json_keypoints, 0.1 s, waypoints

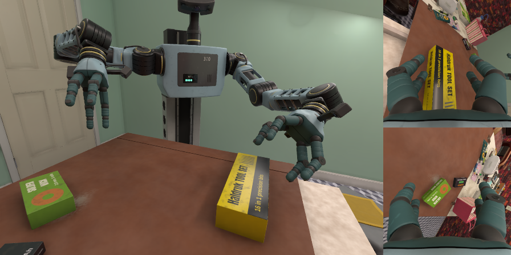R 451 -416 177, 61 -9 -79, 78 -11 61, 112, tips 19 -66 131, 19 66 131, -19 66 131, -19 -66 131. L 676 -65 117, 28 -86 -42, -54 -50 67, 81, tips 19 48 131, 19 -49 131, -19 -49 131, -19 49 131. Camera 914 -361 282, -88 37 -31, 38 93 2
{"right": {"points": [378.8, -405.8, 271.7, 399.8, -409.2, 136.4, 503.1, -423.2, 217.0], "thumb": [18.5, -66.3, 130.9], "index": [18.6, 66.0, 131.2], "middle": [-18.6, 66.0, 131.2], "ring": [-18.6, -66.0, 131.1]}, "left": {"points": [642.3, 39.1, 167.6, 648.4, -89.9, 151.1, 703.0, -39.3, 83.2], "thumb": [18.6, 48.4, 131.4], "index": [18.6, -48.5, 131.2], "middle": [-18.6, -48.5, 131.2], "ring": [-18.6, 48.5, 131.2]}}

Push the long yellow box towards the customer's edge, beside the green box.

{"right": {"points": [378.6, -405.8, 270.8, 399.7, -409.2, 135.6, 502.8, -423.2, 216.0], "index": [18.6, 65.9, 131.2], "middle": [-18.6, 65.9, 131.2], "ring": [-18.6, -66.1, 131.0]}, "left": {"points": [642.7, 38.3, 167.4, 648.9, -90.6, 151.0, 703.3, -40.1, 83.1], "thumb": [18.6, 48.6, 131.4], "index": [18.6, -48.7, 131.4], "middle": [-18.6, -48.7, 131.4], "ring": [-18.6, 48.7, 131.4]}}
